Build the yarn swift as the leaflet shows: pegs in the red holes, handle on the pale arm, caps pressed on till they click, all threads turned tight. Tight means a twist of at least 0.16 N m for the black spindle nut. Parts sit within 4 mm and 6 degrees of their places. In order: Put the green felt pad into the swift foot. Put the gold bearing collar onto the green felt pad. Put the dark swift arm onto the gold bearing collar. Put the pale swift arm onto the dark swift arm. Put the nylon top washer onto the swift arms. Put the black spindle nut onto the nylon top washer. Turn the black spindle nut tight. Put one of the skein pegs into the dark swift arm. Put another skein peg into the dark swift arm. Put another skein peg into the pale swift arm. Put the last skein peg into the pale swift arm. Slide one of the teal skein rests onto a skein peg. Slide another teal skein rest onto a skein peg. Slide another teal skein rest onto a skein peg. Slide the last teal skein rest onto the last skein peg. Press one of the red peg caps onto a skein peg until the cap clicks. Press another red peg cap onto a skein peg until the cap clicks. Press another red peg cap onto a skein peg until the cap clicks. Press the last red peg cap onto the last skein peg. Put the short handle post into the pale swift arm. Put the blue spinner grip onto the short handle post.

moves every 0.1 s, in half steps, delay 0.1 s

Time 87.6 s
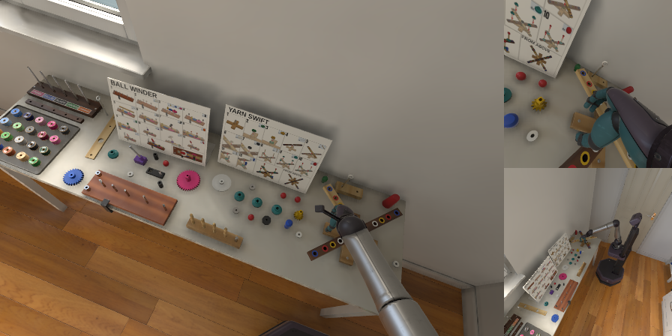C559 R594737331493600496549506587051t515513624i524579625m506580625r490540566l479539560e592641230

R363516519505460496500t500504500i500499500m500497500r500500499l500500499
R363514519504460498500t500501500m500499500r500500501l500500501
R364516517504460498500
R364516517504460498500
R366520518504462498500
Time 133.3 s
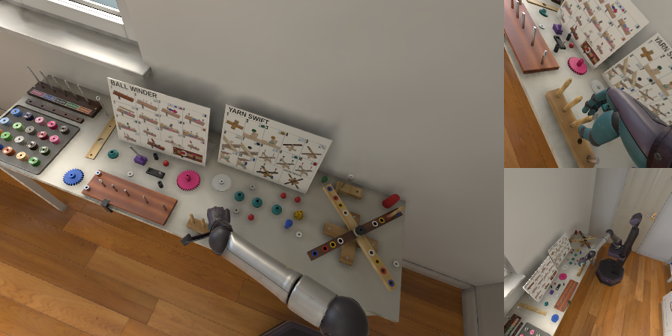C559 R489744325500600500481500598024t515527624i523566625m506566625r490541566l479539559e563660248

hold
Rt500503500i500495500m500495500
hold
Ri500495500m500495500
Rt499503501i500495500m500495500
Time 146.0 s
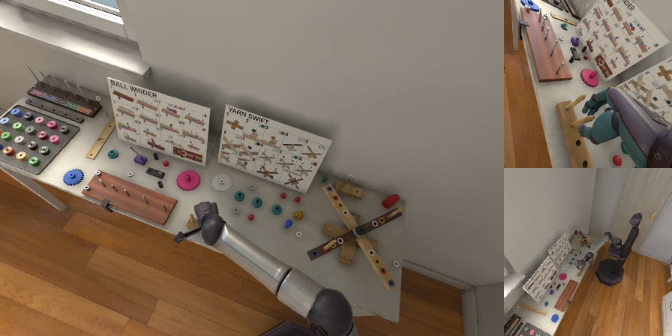C559 R479745329500600500464500593019t515530625i524564626m506564625r490541566l478539559e559667252

Rt500506500i500494500m500495500
Rt500505500i500495500m500495500
Rt500505500i500494500m500495500
Rt500506500i500494500m500495500
Rt500501500i500499500m500495500
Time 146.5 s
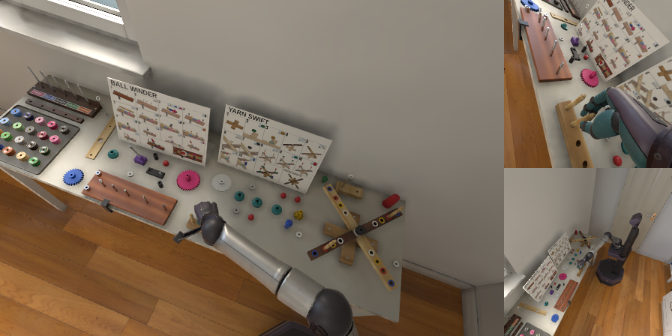C559 R479745329500600500464500593005t515537625i524557626m506557626r490541566l478539559e559667253

Rt500505498i499497499m500499499
Rt501509496i499496498m500498498r500500497l501500498
Rt501509497m500499498
Rt501506498i499497499r500500497l501500497
Rr500500497
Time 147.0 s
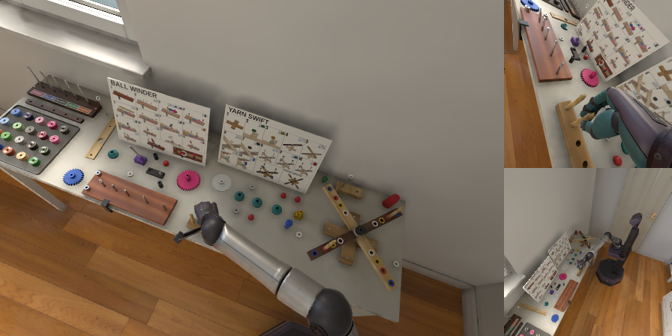C559 R479745329500600500464500593003t515538625i524556626m506556625r490540564l479540557e559667253

Ri499496499l500500498
Rr500501498l500501498
Rt501506498r500501498
hold
R502496497t501507498i499496498
R502488497
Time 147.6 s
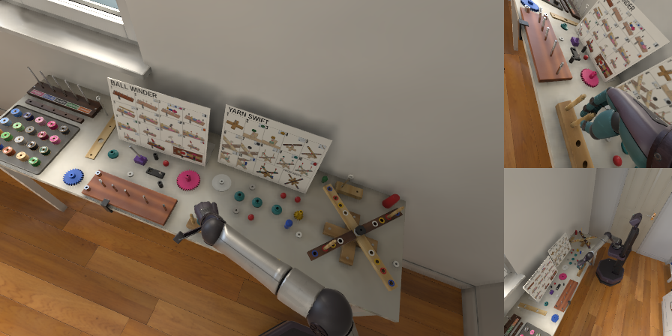C559 R479745329500600500464500593004t515538624i524556626m506556625r490541560l479541554e559667253

R501476498
R501458498m500497499r500501499l500500499
R503440499
R520428502
R540426507r500500499
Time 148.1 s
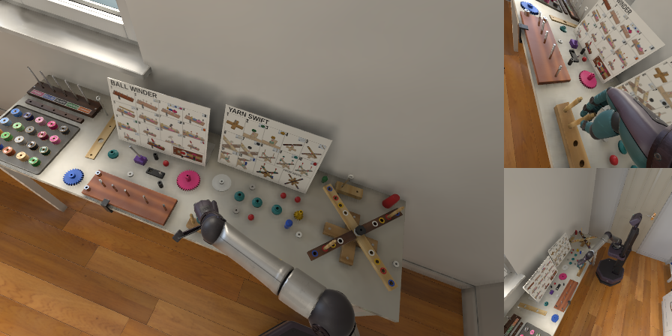C559 R479740329500600500464500593003t515538624i524557626m506556625r490542559l478541554e560665252

R577440515
R605456523500502500500
R627470529
R636480529
R641484529500502500500
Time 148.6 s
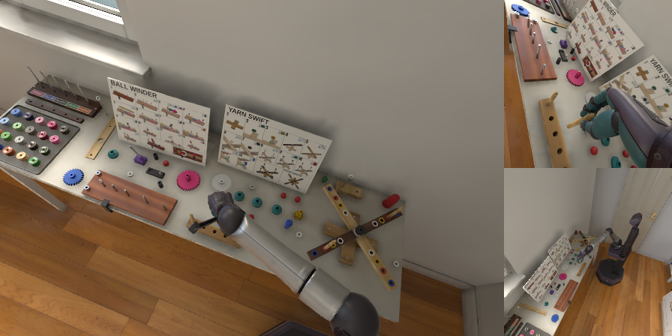C559 R493729333500600500465500594003t515538624i524556626m506556625r490542559l478541553e571657250

R642486531500504500500
R642486531e581474492
R641488529e581480492
R642488531498502499500
R642486531500504500500
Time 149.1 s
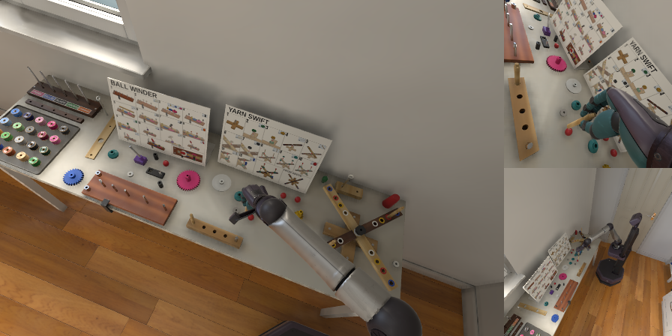C559 R521726340500600500467500594003t515538624i524556626m506556625r490542559l478541553e587651247

R642486531
R642486531
R641486529500502500500
R642488531
R641488529500504500500
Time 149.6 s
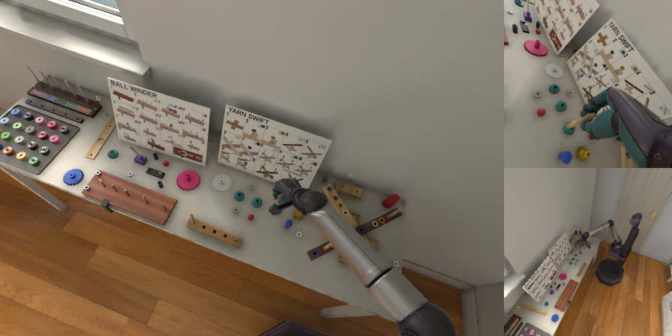C559 R549724346500600500468500595003t515538624i524556626m506556625r490542559l478541553e601648245

R642488531
R642486531500504500500
R642486531
R642486531500502500500
R642486531500502500500
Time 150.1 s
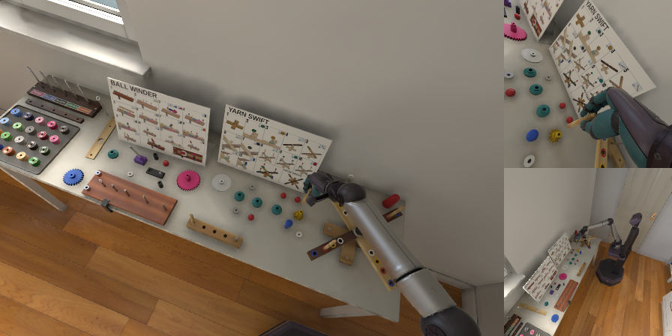C559 R577722353500600500470500596003t515538624i524556626m506556625r490542559l478541553e614650245

R639490528500502500500
R633492527500504500500e562528513
R608502522
R581508516
R548510510
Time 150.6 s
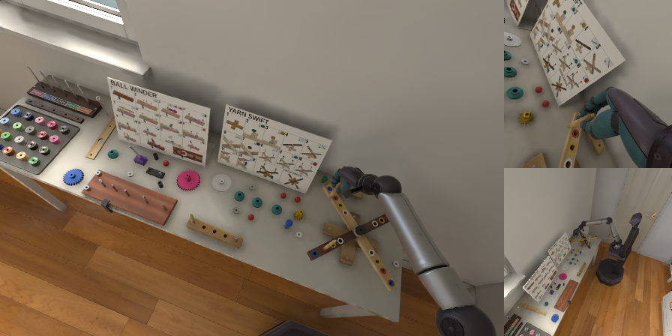C559 R604720359500600500472500596003t515538624i524556626m506556625r490542559l478541553e626654246

hold
hold
R504498498
Rt502507498
hold
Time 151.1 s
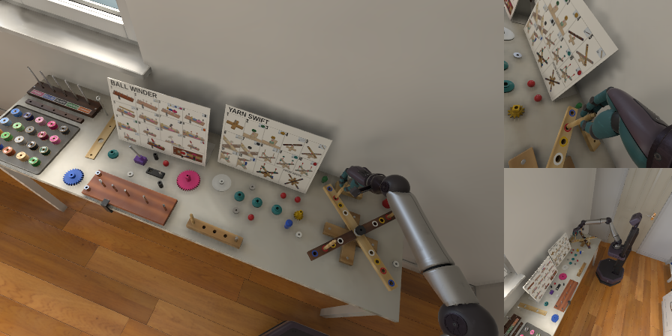C559 R610722360500600500473500596003t515538624i524556626m506556625r490542559l478541553e629656247

hold
R502500497503500499500
R504502493506500501500
R507504492509500501500
R507506492509500501500
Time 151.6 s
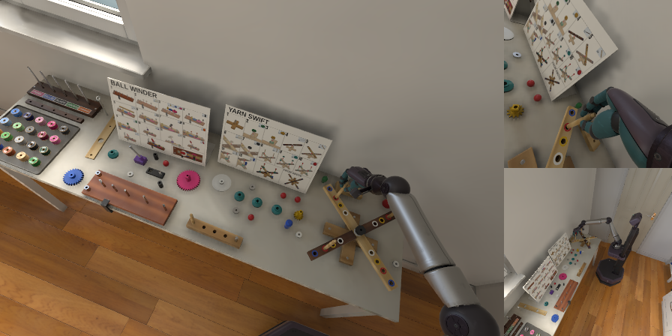C559 R610722360500600501473499596003t516538625i524557626m506556625r490542559l478541553e629656247

R506512494
R502516497
R501518498
R501518498
R501516498
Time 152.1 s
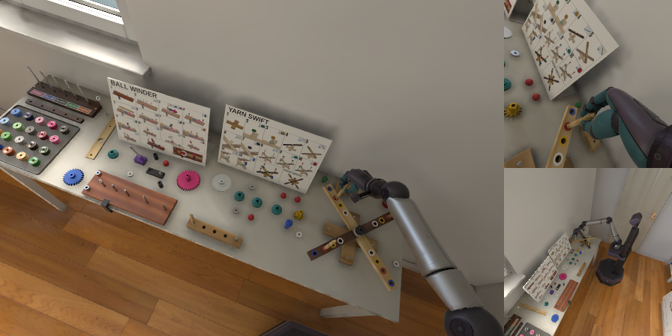C559 R611725359500600504473496596003t516538625i524557626m506556625r490542559l478541553e630655245

R502516497
R502514497
R500514496
R499510497
hold
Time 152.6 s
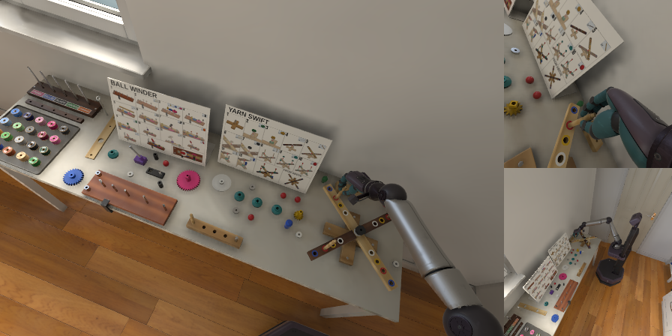C559 R611728359500600504473496596003t516538625i524557626m506556625r490542559l478541553e631656246

hold
R501498498
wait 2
Rt500504499i499498499m500499499
Rt500501500i500499500m500499500
Rt500498500i500502500m500502500
Rt500496500i500504500m500504500
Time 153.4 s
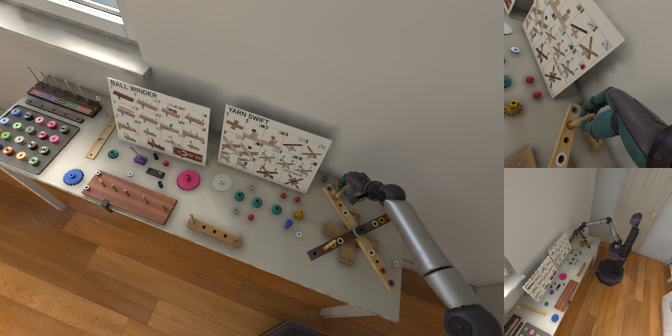C559 R611729359500600504473496596004t516537625i524557626m506556625r490542559l478541553e631656246

Rt500489500i501511500m500511500r500500502l500500501
Ri500510500m500511500r500500503l500500502
Ri499506500m500507500r500500504
hold
Rr500500502l500500502
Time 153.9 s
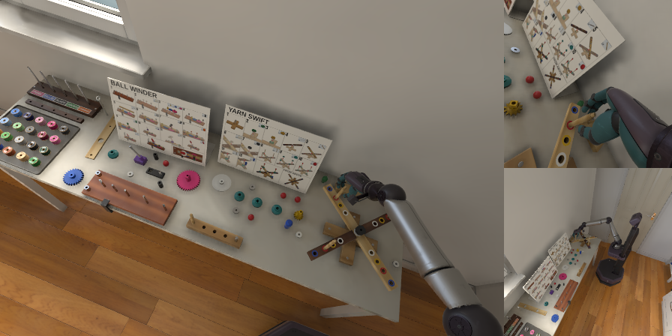C559 R611729359500600504473496596026t515527625i524568626m506567625r490542561l478540555e631656246

Rr500500502
hold
Rt500501500l500500502
Rr500499501
hold
Rr500499501l501499501
Rr500499501l501499501
hold
R501490498
R501472498
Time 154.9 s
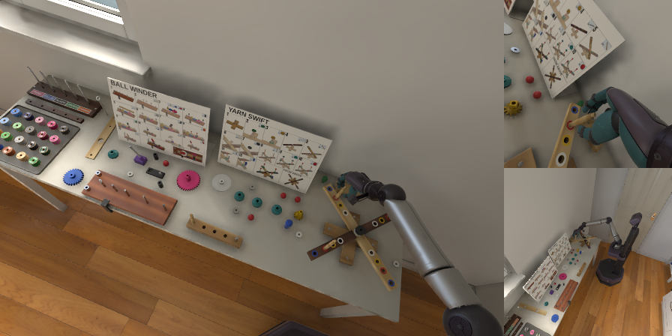C559 R611729359500600504473496596026t516527625i523567626m506567625r490540566l479539559e631656246

R499444497i500499500m500499500
R493412496
R467410492500498500500
R426434484500496500500
R389466476
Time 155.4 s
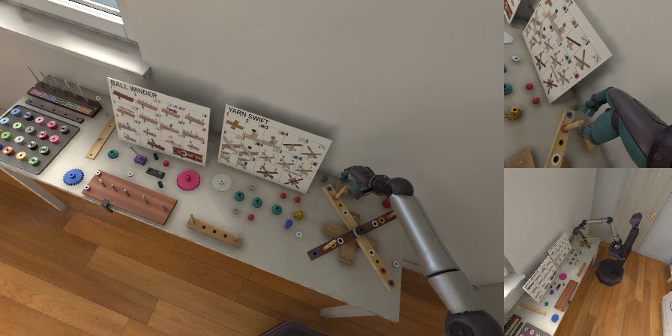C559 R608716359500600505472496596025t515527625i523567626m506567625r490540566l479539559e629653244

R367492473500494500500
R359506471498494499500
R358512472498494499500
R357514471497494501500
R356514468499494502500
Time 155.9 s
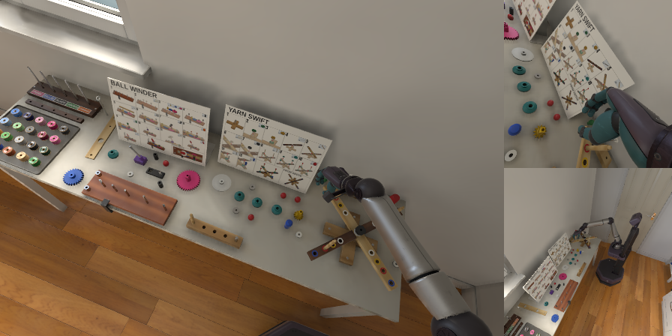C559 R582715354500600504469497595025t515527625i523567626m506567625r490540566l479539559e618649243

R358514469499494502500
R358514469500492500500
R357514471
R357514471500494500500e439510520
R355514470500494500500
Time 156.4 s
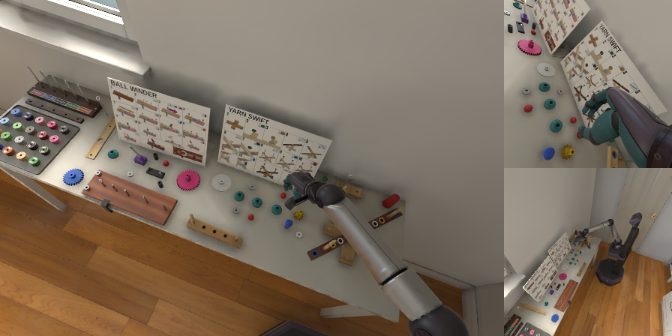C559 R553719349500600503464497593025t515527625i523567626m506567625r490540566l479539559e605648245

R358514469498494499500
R358514469498492499500
R355512470
R357514471499494502500
R355514470499494502500
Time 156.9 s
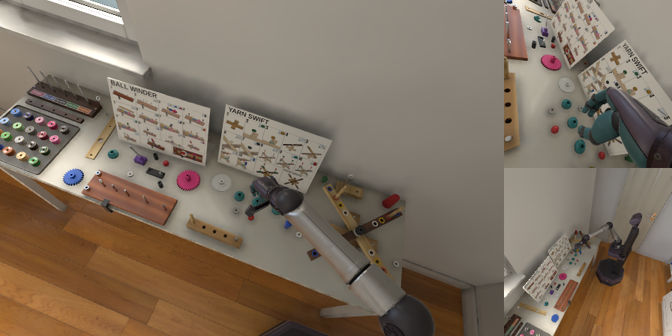C559 R524722344500600502460499592025t515527625i523567626m506567625r490540566l479539559e592651249

R358514469499494502500
R358514469500492500500
R358514469
R357514471500494500500
R358516469500494500500
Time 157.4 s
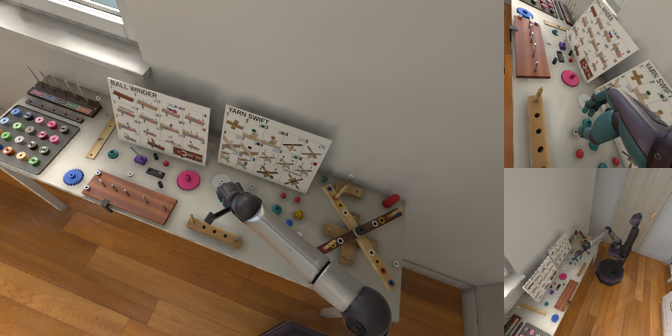C559 R496725339500600501456499590025t515527625i523567626m506567625r490540566l479539559e576658253

R361518472500494500500
R379520473500494500500
R404524478
R437520484500496500500
R467514490
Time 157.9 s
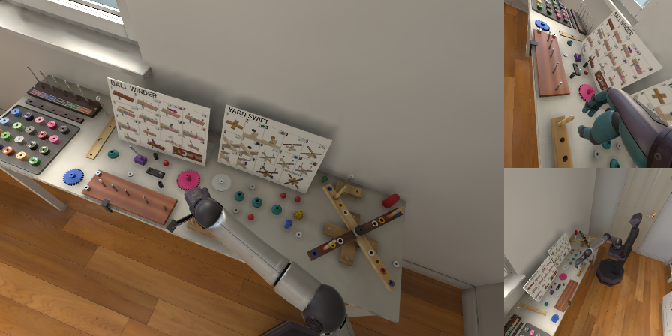C559 R471729334500600500453500588025t515527625i523567626m506567625r490540566l479539559e557671255

hold
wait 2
R501498498
hold
hold
R502512497
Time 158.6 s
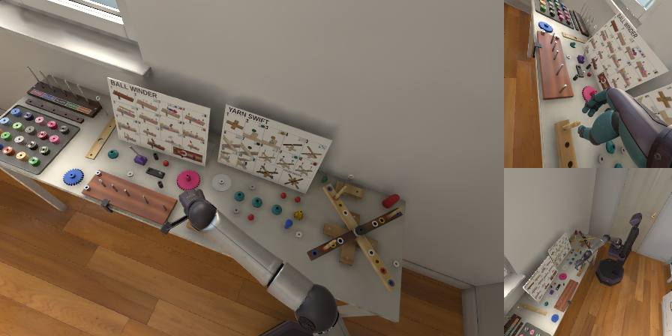C559 R468731333500600500452500588025t515527625i523567626m506567625r490540566l479539559e554674256

R502530497
R502548497
R502556497
R502552497
R502540497e500514512
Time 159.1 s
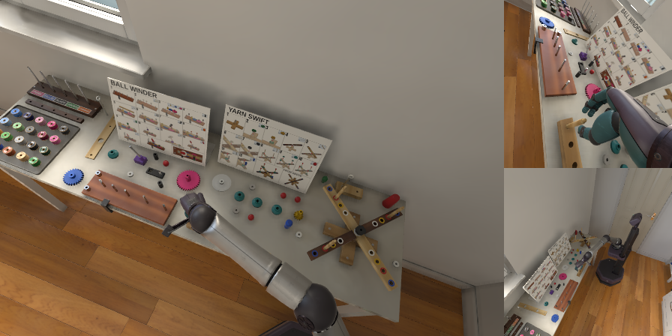C559 R468738333500600500452500588025t515527625i523567626m506567625r490540566l479539559e554675256

R501524498e501512510
R501512498
R501506498
R502504497
R502508497
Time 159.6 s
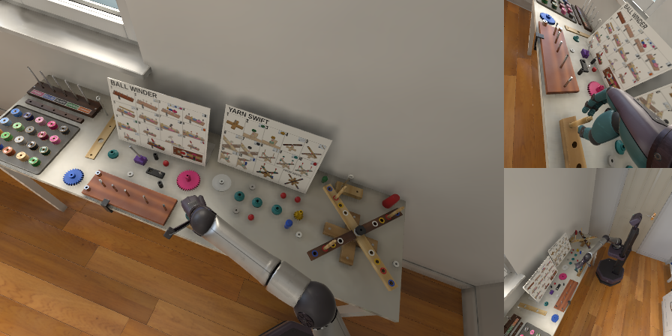C559 R468743333500600500452500588025t515527625i523567626m506567625r490540566l479539559e554676258

R502510497
R501508498
hold
hold
Rt500506500i500494500m500495501
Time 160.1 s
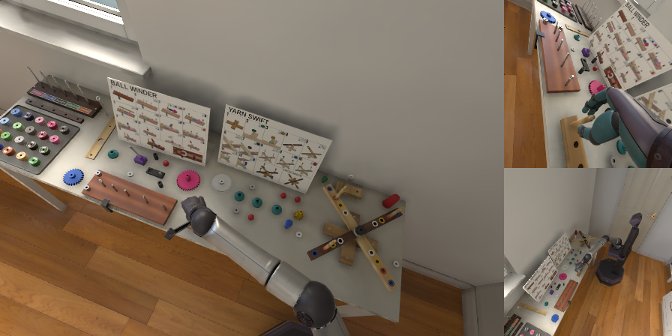C559 R468745333500600500452500588025t515527625i523567626m506567625r490540566l479539559e554677258

Rm500495501
Rt499506500i500494500m500495500
R502498497t499506499i500494499m500493499
Rt500506500i500494500
Rt500505500i500495500m500494500
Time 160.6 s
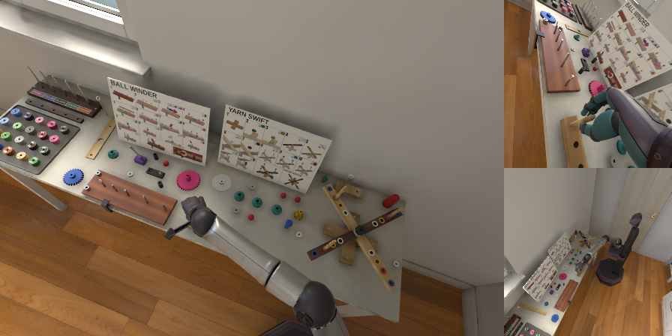C559 R468745333500600500452500588009t515534624i524558625m506559625r490540566l479539559e554677258

Rt500502500i500495500m500495500
Rt500503499i500498499m500499499
Rt501508497i499497498m500498498r500500498l500500499
Rt501509497i499499499r500500497l500500497
Ri499497499m499496498
